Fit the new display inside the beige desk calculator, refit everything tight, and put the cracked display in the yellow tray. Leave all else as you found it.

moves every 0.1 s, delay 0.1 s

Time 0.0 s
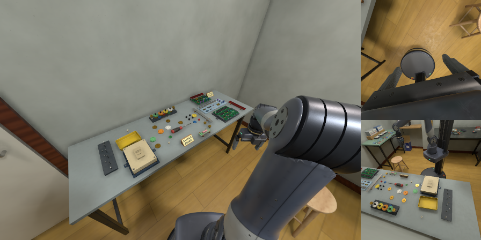C540 R584634349499600500600501499110e551536283

hold
B501501504
B504503513
B508505525
B512508538
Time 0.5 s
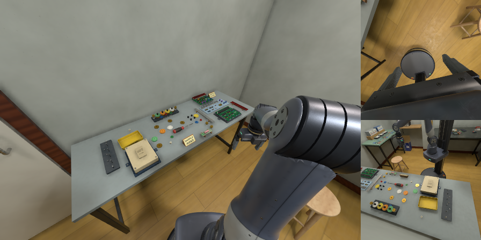C540 R582634350499600500600501500110e550536284

B516511549
B519513558
B521515565
B522516570
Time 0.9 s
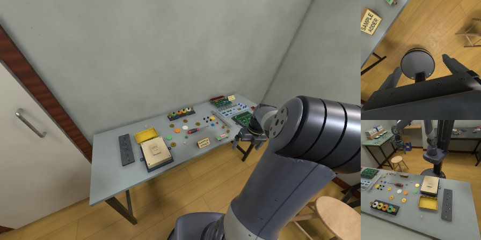C540 R582632350499600500600501502110e552533281

B522517573
B522517575
B522516573
B522515570
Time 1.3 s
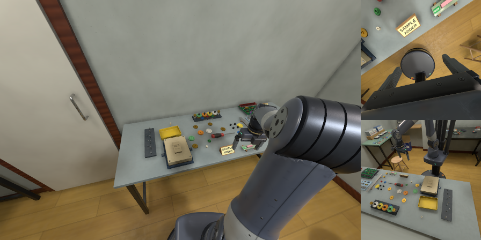C539 R579633349499600500600501502110e550535281

B520514562
B517513555
B514510546
B511507535
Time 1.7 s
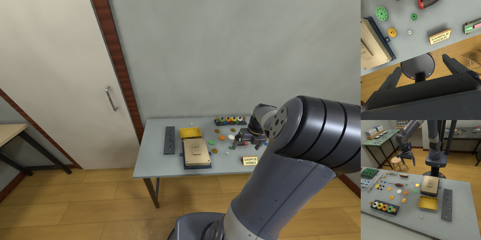C540 R581631351500600499600500502110e551533283

B507505522
B503502509
hold
hold
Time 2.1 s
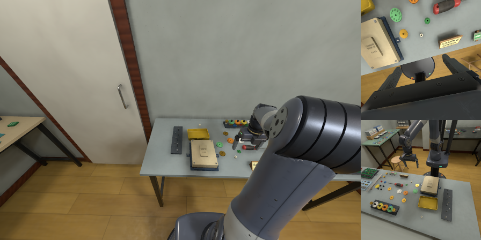C540 R583631347500600500600500497110e548533281

hold
hold
R503499504498497498490
R507498510496492495480
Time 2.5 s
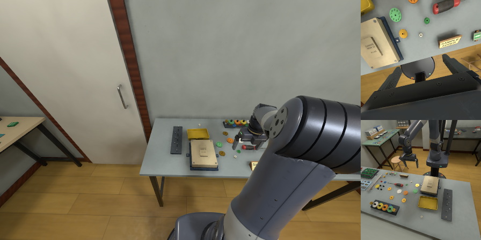C540 R583631347500600499600500498110e548533281

R514498519492485491500
R519496527488480487482
R522497532486476486500
R523498532486475486488
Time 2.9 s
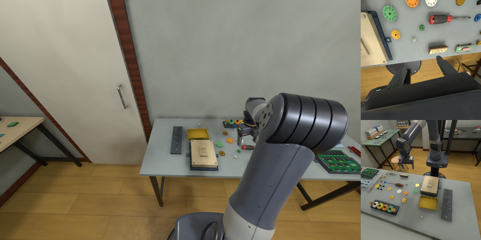C540 R589630357517598487596487524079e550537291

R523502532487474485500
R521509530487474485490
R519518526486474486500
R516525521485473487495
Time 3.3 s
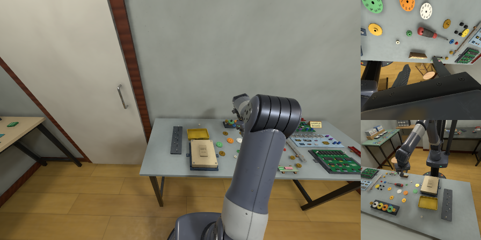C540 R599633370544587479575478562061e551546307

R512529516486473487500
R509533512486473487500
R507533508486475488500
R505532505487476489500
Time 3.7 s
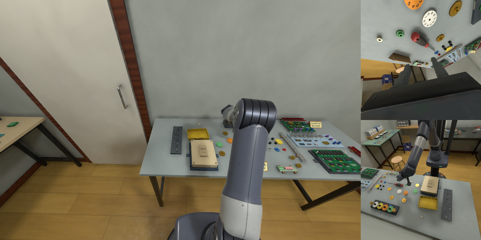C540 R605646377567572483540484590056e550554319

R503528503489478490500
R501524502490482491500
R501518501493487494500
R501511500496492497500
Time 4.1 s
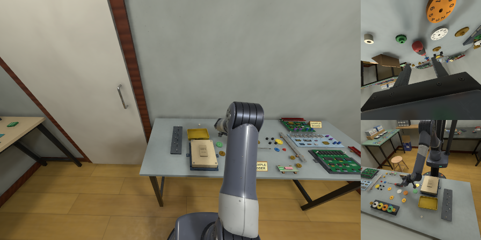C540 R606658379580559493510498599056e549561325

R500504499498496498500
hold
R500499499
hold
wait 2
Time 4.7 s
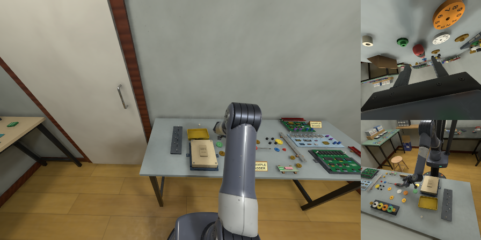C540 R606660379582557496504500600056e548563327

R501498499
R501498498
hold
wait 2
R502502499
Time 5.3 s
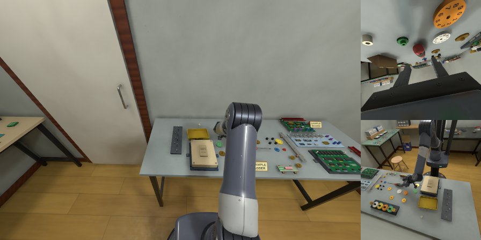C540 R607659379582557496505500600056e549562327

R504506499
R508512500
R511517500
R512518499
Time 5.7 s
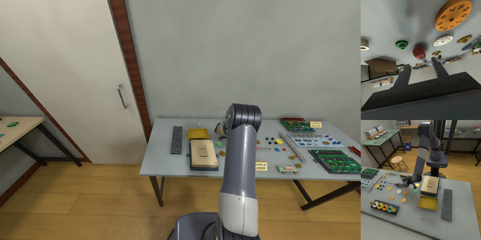C540 R609664379582557496505500600056e550564328

R511517499
R510514500500500501500
R509510499
R507506498
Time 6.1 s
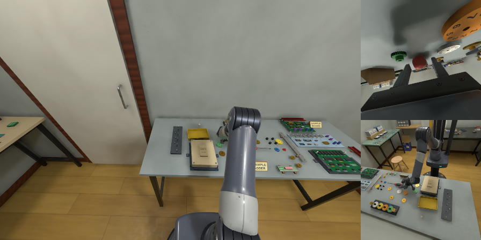C540 R614671379582558496505500600056e553570331

R504504499
hold
hold
R500499499500500500494
